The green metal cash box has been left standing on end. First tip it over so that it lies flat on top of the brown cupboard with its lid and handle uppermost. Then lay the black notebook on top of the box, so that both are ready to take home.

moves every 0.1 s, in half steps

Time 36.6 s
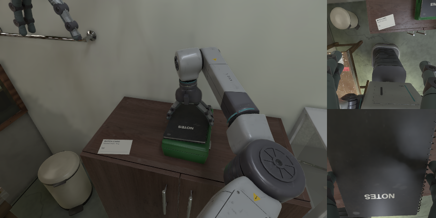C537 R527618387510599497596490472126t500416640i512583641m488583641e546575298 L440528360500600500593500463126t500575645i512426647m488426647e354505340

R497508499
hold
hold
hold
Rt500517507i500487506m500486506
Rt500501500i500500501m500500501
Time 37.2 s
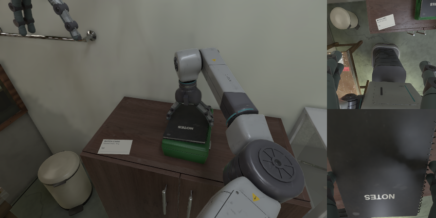C537 R527619387510599497596490472126t500416640i512583640m488583641e545576298 L440528360500600500593500463126t500575645i512426647m488426647e355505340

R499502498t500499499i500501499m500501499
R499498498t500498499i500501499m500501499
R499490498t500498499i500501499m500501499
R499476496t500498498i500502498m500502498
R498454494t500492493i500509494m500507494
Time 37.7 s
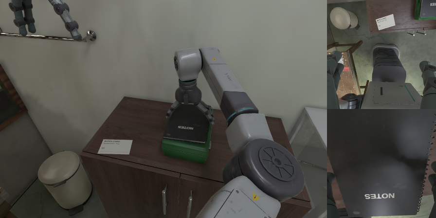C537 R527617387510599497596490472126t500413638i512586639m488587639e545575299 L440528360500600500593500463126t500575645i512426647m488426647e354505340

R496438489t500487489i500515490m500513491
R491426476t500486489m500514491e505456492
R488420460t500491493i500508495e515438482
R485422446i500504497e523432468
R481434437e524438461
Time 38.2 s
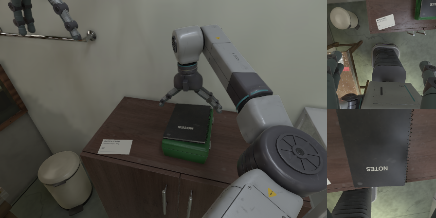C537 R524599379510599498596490472126t500398626i512601629m488602629e549562294 L440528360500600500593500463126t500575645i512426647m488426647e354505340

R483446442e519448463
R487456454e512458470
R492476473e504480488
Re500498500
hold
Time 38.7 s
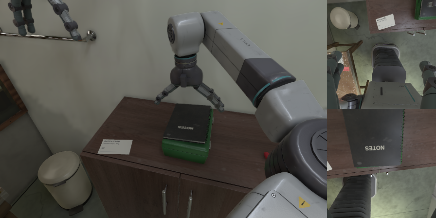C537 R522591370510599498596490472126t500398626i512601630m488602629e553553287 L440528360500600500593500463126t500575645i512426647m488426647e355506340

hold
hold
hold
hold
hold
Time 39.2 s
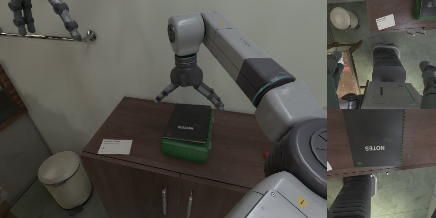C537 R522591370510599497596490472126t500398626i512601630m488602629e553554287 L440528360500600500593500463126t500575645i512426647m488426647e355506340

hold
hold
hold
hold
hold
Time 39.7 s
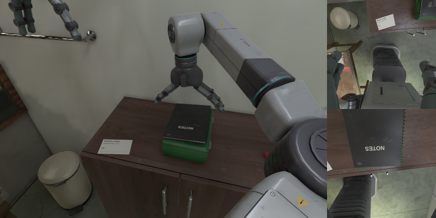C537 R522591370510599497596490472126t500398626i512601630m488602629e553554287 L440528360500600500593500463126t500575645i512426647m488426647e355506340

hold
hold
hold
